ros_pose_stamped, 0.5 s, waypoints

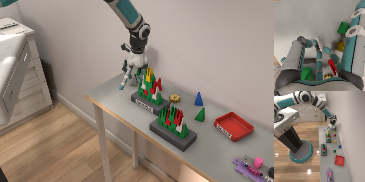R 532 449 46, -7 13 -99, 90 -42 -12, 29, tips 0 -23 146, 111 -36 131, 13 18 146, -14 19 147, -112 -37 130. Base. Camera 352 -503 652, 16 80 -58, 98 -20 -2
pose: {position: {x: 0.5315, y: 0.4490, z: 0.0463}, orientation: {x: -0.842, y: -0.535, z: -0.004, w: 0.074}}
gripper: {position: 0.0293}
thumb: {thumb_x: 0.0000, thumb_y: -0.0225, thumb_z: 0.1461}
index: {index_x: 0.1113, index_y: -0.0362, index_z: 0.1307}
middle: {middle_x: 0.0133, middle_y: 0.0179, middle_z: 0.1464}
ring: {ring_x: -0.0138, ring_y: 0.0186, ring_z: 0.1467}
little: {little_x: -0.1121, little_y: -0.0366, little_z: 0.1299}
base: {forward: 0.0000, left: 0.0000, turn_left: 0.000}

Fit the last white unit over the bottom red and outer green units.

pose: {position: {x: 0.5318, y: 0.4487, z: 0.0447}, orientation: {x: -0.842, y: -0.535, z: -0.004, w: 0.074}}
gripper: {position: 0.0161}
thumb: {thumb_x: 0.0000, thumb_y: -0.0153, thumb_z: 0.1466}
index: {index_x: 0.1130, index_y: -0.0364, index_z: 0.1289}
middle: {middle_x: 0.0087, middle_y: 0.0120, middle_z: 0.1466}
ring: {ring_x: -0.0087, ring_y: 0.0123, ring_z: 0.1469}
little: {little_x: -0.1130, little_y: -0.0366, little_z: 0.1289}
base: {forward: -0.0002, left: 0.0002, turn_left: 0.000}
